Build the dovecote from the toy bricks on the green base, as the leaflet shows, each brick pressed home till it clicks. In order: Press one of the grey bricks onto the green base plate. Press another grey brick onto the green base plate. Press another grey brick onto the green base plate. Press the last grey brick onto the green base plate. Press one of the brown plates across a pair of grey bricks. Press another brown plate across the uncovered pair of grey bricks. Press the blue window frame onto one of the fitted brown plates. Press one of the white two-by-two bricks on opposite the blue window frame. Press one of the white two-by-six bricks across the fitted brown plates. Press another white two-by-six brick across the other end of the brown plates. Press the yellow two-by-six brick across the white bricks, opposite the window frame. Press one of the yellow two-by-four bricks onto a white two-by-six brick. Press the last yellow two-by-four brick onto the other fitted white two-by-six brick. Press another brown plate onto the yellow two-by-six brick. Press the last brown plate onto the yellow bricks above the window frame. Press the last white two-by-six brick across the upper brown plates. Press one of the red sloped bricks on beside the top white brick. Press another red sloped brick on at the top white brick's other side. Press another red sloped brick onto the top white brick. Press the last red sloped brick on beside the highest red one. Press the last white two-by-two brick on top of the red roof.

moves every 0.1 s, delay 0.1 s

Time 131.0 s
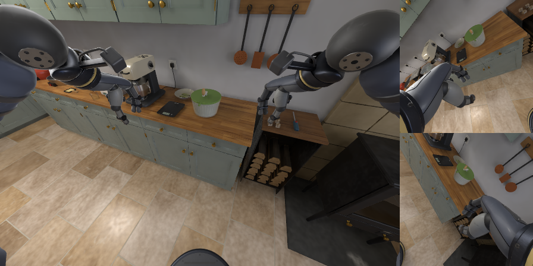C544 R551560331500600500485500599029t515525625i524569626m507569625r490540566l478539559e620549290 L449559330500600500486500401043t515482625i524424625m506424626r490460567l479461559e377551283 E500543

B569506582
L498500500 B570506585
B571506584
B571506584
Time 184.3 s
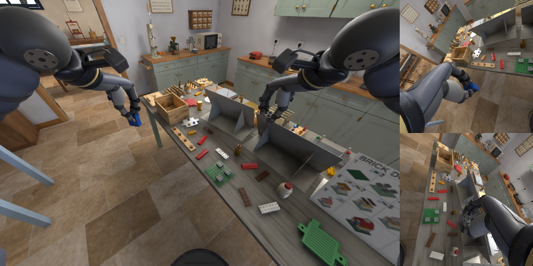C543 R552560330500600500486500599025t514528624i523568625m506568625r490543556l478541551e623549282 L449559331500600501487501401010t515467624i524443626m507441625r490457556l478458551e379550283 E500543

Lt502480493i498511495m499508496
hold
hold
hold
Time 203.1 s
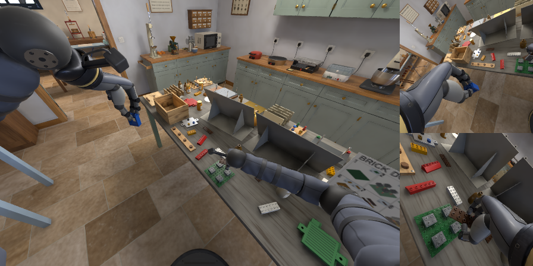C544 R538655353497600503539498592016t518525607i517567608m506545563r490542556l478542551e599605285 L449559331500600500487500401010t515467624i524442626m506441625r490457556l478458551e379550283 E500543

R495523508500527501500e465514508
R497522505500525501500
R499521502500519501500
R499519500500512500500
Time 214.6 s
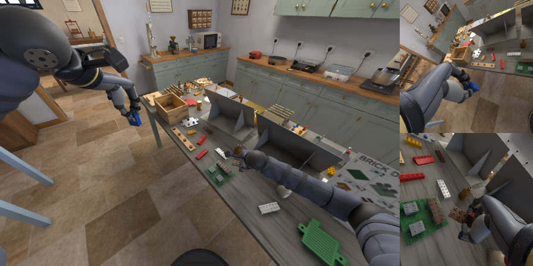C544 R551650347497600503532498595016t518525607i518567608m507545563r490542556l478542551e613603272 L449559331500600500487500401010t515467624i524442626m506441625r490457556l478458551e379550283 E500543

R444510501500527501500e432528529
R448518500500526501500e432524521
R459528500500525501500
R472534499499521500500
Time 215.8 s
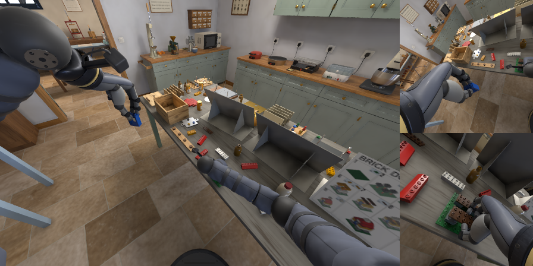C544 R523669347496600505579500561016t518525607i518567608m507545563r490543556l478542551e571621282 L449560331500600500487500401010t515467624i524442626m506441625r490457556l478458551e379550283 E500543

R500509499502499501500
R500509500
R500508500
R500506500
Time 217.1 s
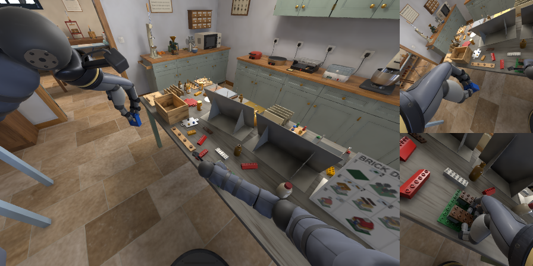C544 R523675348495600507579500561015t518526606i518567607m507545563r490543556l478542551e571623281 L449560331500600500487501401010t515467624i524442626m506441625r490457556l478458551e379551283 E500543

hold
R501500500
hold
hold
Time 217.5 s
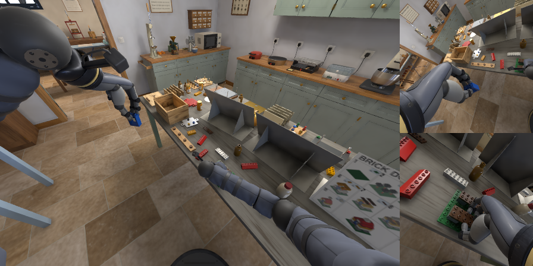C544 R523674347495600506579500562015t518526606i518567607m507545563r490543556l478542551e571623281 L449560331500600500487500401010t515467624i524442626m506441625r490457556l478458551e379550283 E500543

R501499500t500506498i501493497
Rt500502499i500497499e502497503
R500499500t500499500i500501500
R500499500t500498500i500502500
R500497499t499496500i500503500 Lm499509495
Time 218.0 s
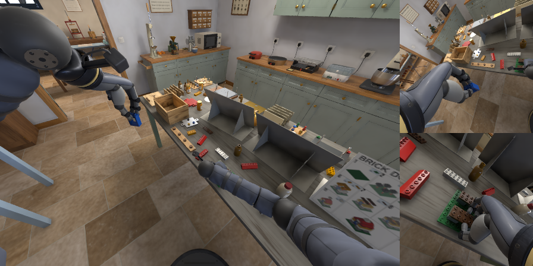C544 R523674347495600506579500561017t518525606i518569608m507545563r490543556l478542551e571622281 L449560331500600500487500401010t515467624i524442626m506441625r490457556l478458551e379550283 E500543

R500496500t500495500i500503500
R500495500t499495500i499505500m500499505r500498504l501498503
R500495500t500504500i500496500m500498511r500497511l501497509
R501495500497500497500i500495500
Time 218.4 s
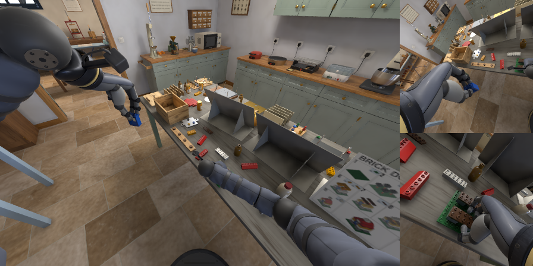C544 R523672347495600506579500561023t518520606i518572608m507545564r490543556l478542551e571622281 L449560331500600500487500401010t515467624i524442626m506441625r490457556l478458551e379551283 E500543

R502496500494500495500t500505500i500495500r500499506
R501497500495500496500t500503500i500495500
Ri500495500
Rt500502500i501495500
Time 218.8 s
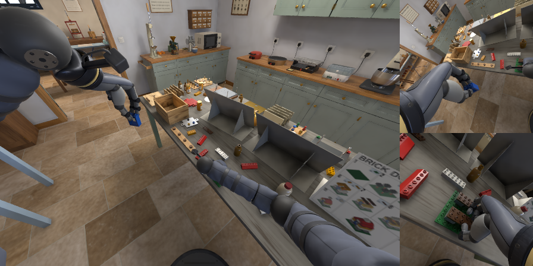C544 R524671347500600500579500561013t517526607i517566608m507543574r490540566l479539560e569621284 L449560331500600500487500401010t515467624i524442626m506441625r490457556l478458551e379550283 E500543

R500500500t500503500i501495500
Rt500504500i500495500
Rt500504500i500495500
R500503500t500504500i500495500
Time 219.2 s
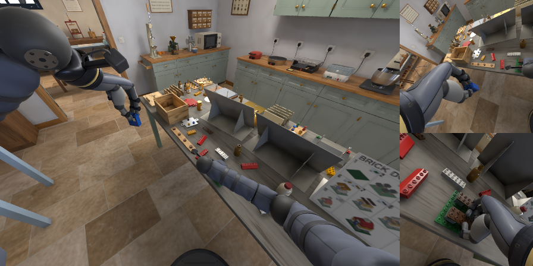C544 R524671347500600500579500561007t517529607i518560608m507543574r490540566l479539560e569621284 L449560331500600500487500401010t515467624i524442626m506441625r490457556l478458551e379551283 E500543

R500506500t500504500i500495500
R500509499t500504500i500496501
R500511499t500503500i500496501
R500513498t500503500i500497501
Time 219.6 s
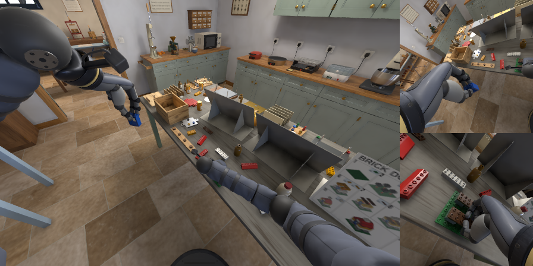C543 R524671348500600501579499561000t517534606i519554607m507543574r490540566l479539560e569621284 L449560331500600501487501401010t515467624i524442626m506441625r490457556l478458551e379551283 E500543

R500516498t500503501
R500518498
R500519498t501502502
Rt501502502
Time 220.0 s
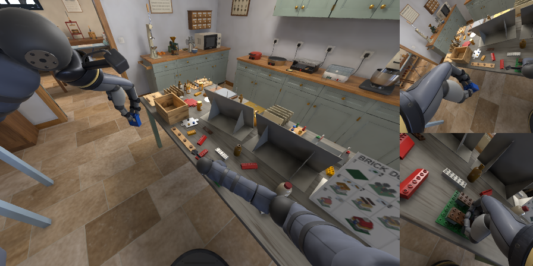C543 R524673349500600502579499561000t517538605i520551605m507543574r490540566l479539560e569621284 L449560331500600501487501401010t515467624i524442626m506441625r490457556l478458551e379551284 E500543

hold
R501514498t501502502
R501510498
R501506498t501502502i499503503
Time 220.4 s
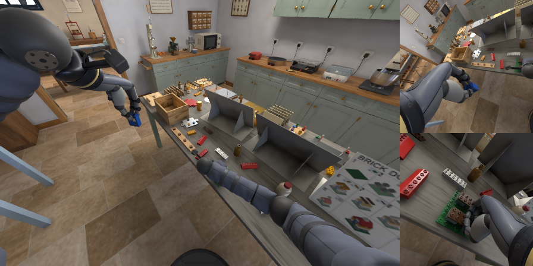C543 R524673349499600502579499561000t517539605i520551605m507543574r490540566l479539560e569621284 L449560331500600501487501401010t515467624i524442626m506441625r490457556l478458551e379551284 E500543

R501502498t500503501
R501502498
Rt501502499i500498500
Rt502509494i502491496m500500497r500500497l500500498
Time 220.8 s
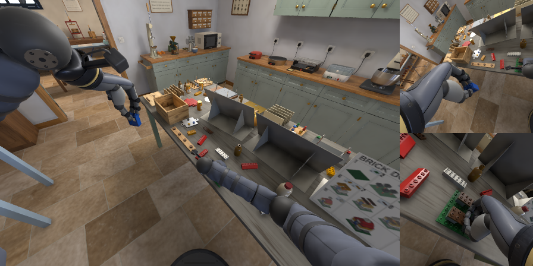C544 R524672347500600501579500562000t517541606i519553607m507543574r490540566l479539560e569621283 L449560331500600500487500401010t515467624i524442626m506441625r490457556l478458551e379550283 E500543

Rt503516489i503485491
R501502499t503517488i503484489m500500497r500500497l501500497
R501499499m500500497r500500497l501501497
R501494499i503485490l501500498
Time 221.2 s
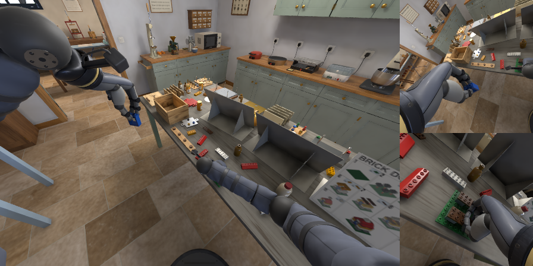C544 R524672347500600500579500562000t517542605i520551607m507543570r490540562l479539556e569621283 L449560331500600500487500401010t515467624i524442626m506441625r490457556l478458551e379550283 E500543

R501480500500497500500t502509495i501494495m500500499r500500499l501500500e507494506 Lm500508497
R502466499500494500500t499492500i499511500m500500503r500500502l500500502e514490508
R505452497500489500500t498479501i497520501m500500502r500499503l500500504e521487509
R508443495500485500500t497478502i497523502m500500502r500500502l500500503e526484509
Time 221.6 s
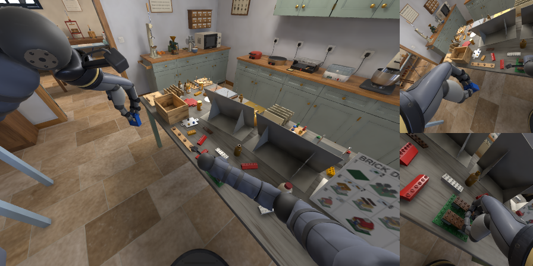C544 R524661347500600500575500566000t517539605i519556606m507543571r490540563l479540557e572619285 L449560331500600500487500401010t515467624i524442626m506440625r490457556l478458551e379550283 E500543

R511438494500483500500t499485502m499500503r500500502l500500502e528481510
R514437492499483499500t501493500e528479510
R515437491499483499500t501497500r500500502e527476510
R516437491499482500500e530468512 L502502500
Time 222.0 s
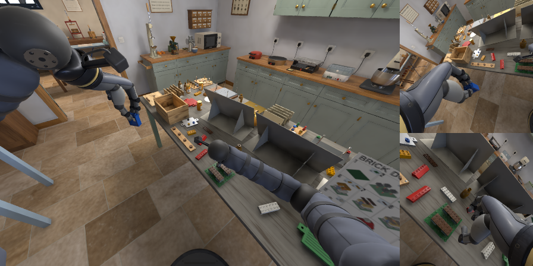C544 R530631343501600501554499584026t516519607i516576608m506543574r490540565l479539560e586608290 L449559331500600500487500401010t515467624i524442626m506440625r490457556l478458551e379550283 E500543

R517438491499482500500e534459513 L512514502500503500500
R518438490499483500500e534453512 L524528505500507500500
R518438490499483500500e536445509 L534539508500509500500
R519438490499482500500e539436503 L538545508500510499500
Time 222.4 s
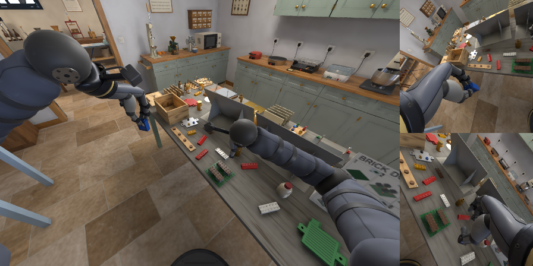C544 R538605339501600501530499595026t516518607i516576608m506543574r490540566l479539560e601589295 L458570333500600500479500402010t515467624i524442626m506440625r490457556l478458551e382555287 E500543

R519438489499482500500e539431495 L541548508500511499500
R519437488499483500500e538431486 L541548508500511499500
R519437488499483501500e533439479 L540548508500511499500
R519439488499483501500e525457478 L540549508500511499500
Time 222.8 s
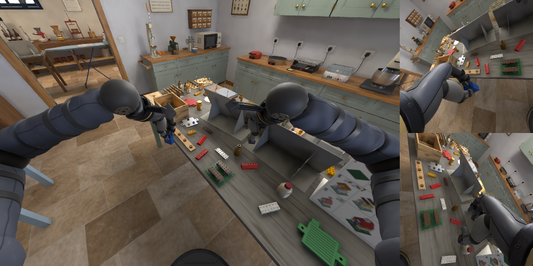C544 R545582335502600500508499600026t516518607i516576608m506543574r490540566l479539560e613567292 L473588336501600499465500406010t515467624i524442626m506440625r490457556l478458551e388562293 E500543

R518446490499484501500e516473482 L540549508500511499500
R515456493500487501500 L540549508500511498500
R509474496500493501500 L539550509500511498500
L539550509501511499500
